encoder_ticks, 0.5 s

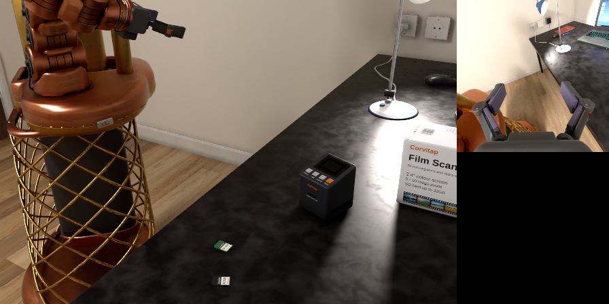R joints -20 6 21 28 26 26 73, 316 304 349, -53 78 -33, 85 49 -22, 96. Torso joints 544. Camera 1463 210 601, -87 17 -46, 21 98 -4
1822,2112,2285,2368,2342,2341,2874,96,544

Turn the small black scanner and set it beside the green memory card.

1784,2128,2239,2358,2460,2293,2930,96,543
